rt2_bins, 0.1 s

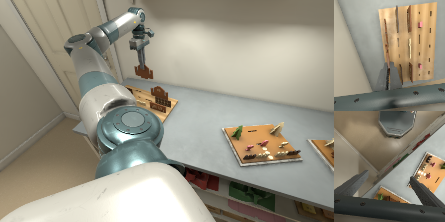R 601 -25 300, 0 0 -100, 0 100 0, 128. L 233 891 227, 0 1 -100, -71 -70 -1, 5. Base. Head 69 43. Camera 84 81 605, 26 68 -68, 93 -36 0

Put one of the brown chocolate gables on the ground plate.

0 128 128 128 128 128 128 0 140 113 128 128 128 131 255 128 128 128 128 128
